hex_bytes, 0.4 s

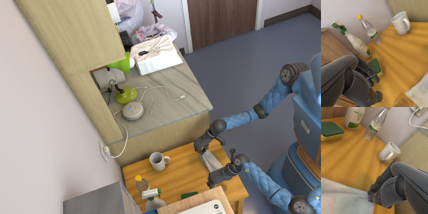R -10 1352 813, -3 100 0, -98 -3 -18, 0, tips 16 40 124, 24 48 124, 6 50 126, -13 48 121. L 43 1312 600, -9 100 -1, 98 10 20, 19, tips 17 -29 123, 25 -64 125, 6 -65 124, -14 -64 121. Camera 1914, -14 74 66, 98 19 0

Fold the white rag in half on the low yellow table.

7E88AF824800800800FFF800800800800800800800800800800800800800800800800800800CED800800800800800800800800800800800800
